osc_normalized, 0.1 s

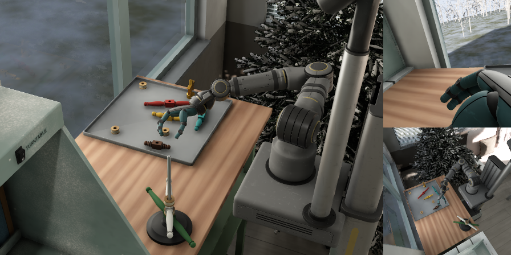R 441 36 111, -4 85 -52, 100 5 1, 39, tips 13 14 105, 18 65 106, 3 65 106. Base. Camera -125 1257 1149, 30 -74 -60, -92 -39 2

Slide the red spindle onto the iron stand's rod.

[0.037, -0.099, -0.017, -0.024, 0.016, -0.108, 0.04, 0.000, 0.000, 0.000, 0.000, 0.000, 0.000, 0.000, 0.000, 0.000, 0.000, 0.000, 0.000]
